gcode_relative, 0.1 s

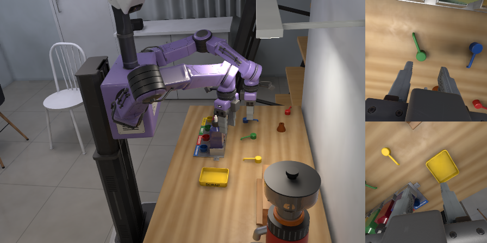R 420 -200 231, 0 0 -100, -56 -83 0, 50. L 537 67 121, -1 0 -100, 20 98 0, 46. Base. Camera 370 -1279 905, -9 86 -51, 99 5 -10

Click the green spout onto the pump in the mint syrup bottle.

T2 G91 G1 X2.4 Y-1.5 Z-11.0 A0.4 B-0.2 C2.2 S46.3
